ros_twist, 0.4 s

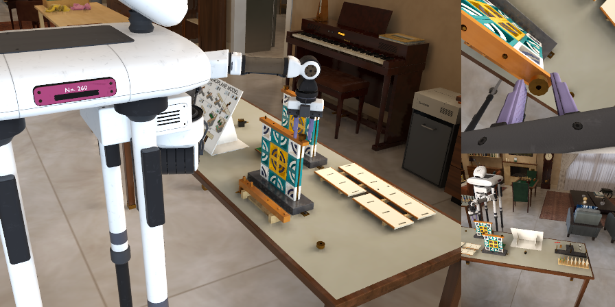R 744 152 276, -1 1 -100, 78 -62 -1, 34. Base. Camera -163 -996 883, 44 79 -43, 88 -48 2

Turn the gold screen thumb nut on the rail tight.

twist: {linear: {x: -0.003, y: -0.001, z: 0.002}, angular: {x: 0.03, y: 0.00, z: 2.04}}
gripper: {position: 0.034}
cmd_vel: {linear: {x: 0.000, y: 0.000}, angular: {z: 0.000}}
